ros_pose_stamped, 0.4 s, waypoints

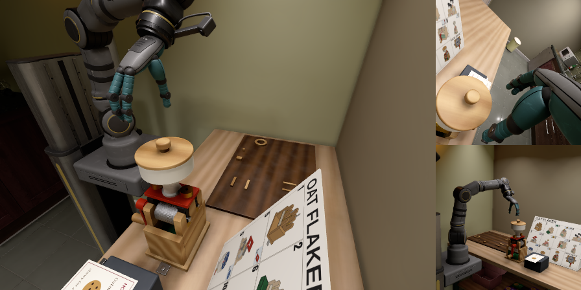R 364 -194 328, 0 -2 -100, -27 -96 2, 73, tips 13 -4 105, 18 82 106, 4 82 106. Base. Camera 602 -468 453, -31 80 -51, 94 35 -2
pose: {position: {x: 0.3639, y: -0.1939, z: 0.3284}, orientation: {x: 0.991, y: -0.135, z: 0.001, w: 0.012}}
gripper: {position: 0.0733}
thumb: {thumb_x: 0.0130, thumb_y: -0.0041, thumb_z: 0.1046}
index: {index_x: 0.0182, index_y: 0.0818, index_z: 0.1059}
middle: {middle_x: 0.0035, middle_y: 0.0817, middle_z: 0.1058}
base: {forward: 0.0000, left: 0.0000, turn_left: 0.000}

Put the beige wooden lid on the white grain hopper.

pose: {position: {x: 0.3168, y: -0.1700, z: 0.3391}, orientation: {x: 0.991, y: -0.135, z: 0.002, w: 0.012}}
gripper: {position: 0.0739}
thumb: {thumb_x: 0.0130, thumb_y: -0.0036, thumb_z: 0.1039}
index: {index_x: 0.0181, index_y: 0.0813, index_z: 0.1058}
middle: {middle_x: 0.0036, middle_y: 0.0827, middle_z: 0.1057}
